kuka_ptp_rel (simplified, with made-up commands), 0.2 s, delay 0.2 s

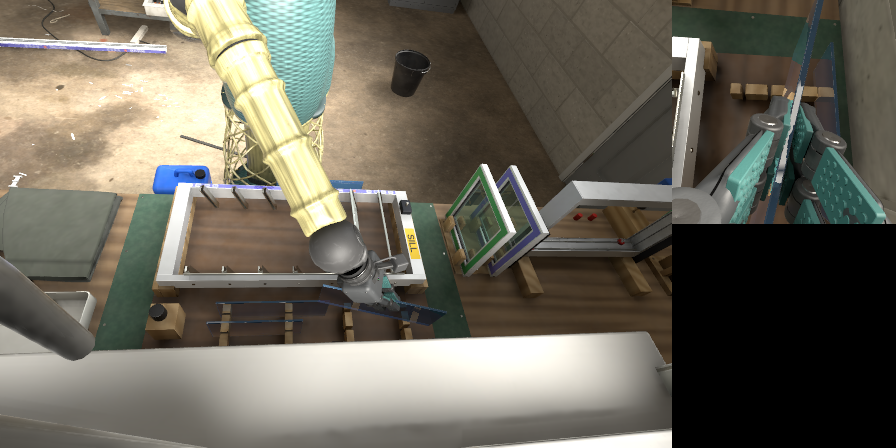R joints 127 -14 28 68 22 -42 112, 861 299 989, 6 57 -82, 98 -18 -5, 5. Torso joints 562. Base. Camera 1126 93 1648, -56 13 -82, 2 99 15

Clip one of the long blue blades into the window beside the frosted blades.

PTP_REL {A1 4.13, A2 1.34, A3 -0.36, A4 8.25, A5 3.58, A6 5.88, A7 4.12}
GRIP(0.0)
